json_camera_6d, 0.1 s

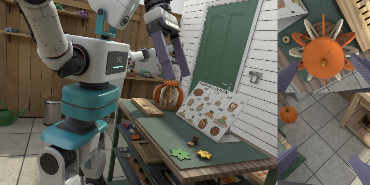R 108 -51 525, 29 96 -2, -48 13 -87, 128. L 262 -107 1532, -15 96 24, -99 -15 -3, 128. Base. Camera 459, 16 -96 -24
{"right": {"position": [0.108, -0.051, 0.525], "rotation": [0.826, -0.264, -0.498, -0.481, 0.130, -0.867], "gripper": 0.128}, "left": {"position": [0.262, -0.107, 1.532], "rotation": [-0.010, 0.245, -0.970, -0.988, -0.149, -0.028], "gripper": 0.128}, "base": [0.000, 0.000, 0.000]}

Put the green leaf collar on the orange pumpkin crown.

{"right": {"position": [0.108, -0.051, 0.525], "rotation": [0.826, -0.264, -0.498, -0.481, 0.130, -0.867], "gripper": 0.128}, "left": {"position": [0.275, -0.122, 1.513], "rotation": [0.016, 0.249, -0.968, -0.988, -0.142, -0.053], "gripper": 0.112}, "base": [0.000, 0.000, 0.000]}
